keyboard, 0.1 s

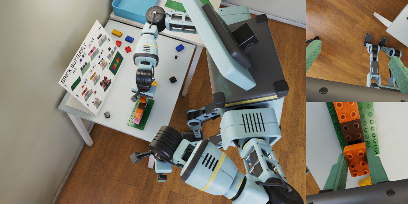R 10 1170 605, 1 100 0, -95 0 32, 30. L 68 847 199, 0 100 0, -3 0 100, 110. Base. Camera 2023, 5 89 45, 100 -5 0

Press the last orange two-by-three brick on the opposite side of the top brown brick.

R> f3 x13
